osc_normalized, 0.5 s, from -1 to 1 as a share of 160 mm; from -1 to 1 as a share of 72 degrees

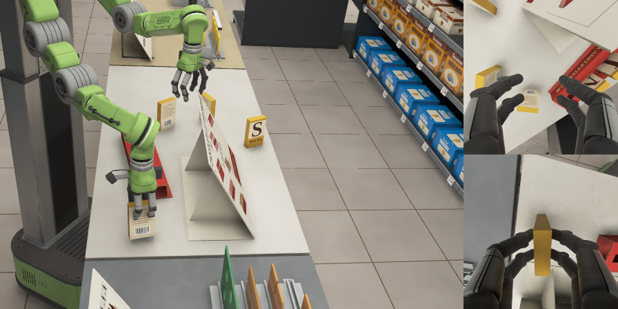R 572 -370 903, 0 0 -100, -75 66 0, 16, tips 19 -13 146, 18 18 146, -18 18 146, -18 -14 146. L 421 116 1010, -1 -2 -100, -16 -99 2, 54, tips 18 35 146, 18 -35 146, -18 -36 147, -18 35 146. Base. Camera 1237 -1317 1864, -34 76 -55, 88 46 9

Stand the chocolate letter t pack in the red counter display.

[-0.329, 0.403, 0.332, -0.002, 0.000, -0.364, 0.98, 0.000, 0.000, 0.000, 0.000, 0.000, 0.000, 0.000, 0.000, 0.000, 0.000, 0.000, 0.000, 0.582, 0.558, -0.138, 0.006, -0.004, 0.471, 0.14, 0.000, 0.000, 0.000, 0.000, 0.000, 0.000, 0.000, 0.000, 0.000, 0.000, 0.000, 0.000, 0.000, 0.000, 0.000]
